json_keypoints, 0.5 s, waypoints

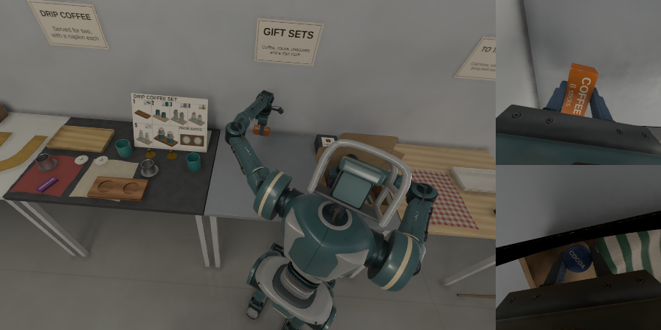R 489 51 41, 18 11 -98, 50 -86 0, 43. L 509 516 148, 0 0 -100, -93 -36 0, 41. Base. Camera -460 39 1058, 58 33 -75, 55 -84 5
{"right": {"points": [467.9, 37.9, 157.9, 473.6, 78.1, 40.7, 505.1, 23.8, 40.4]}, "left": {"points": [508.2, 515.8, 267.9, 480.0, 504.9, 147.8, 537.1, 526.9, 147.9]}, "base": [0.0, 0.0, 0.000]}

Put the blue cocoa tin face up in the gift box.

{"right": {"points": [467.0, 38.8, 150.3, 468.8, 86.0, 33.1, 508.3, 17.9, 32.8]}, "left": {"points": [508.5, 515.7, 268.4, 481.3, 505.1, 148.3, 536.3, 526.3, 148.5]}, "base": [0.0, -0.1, 0.000]}
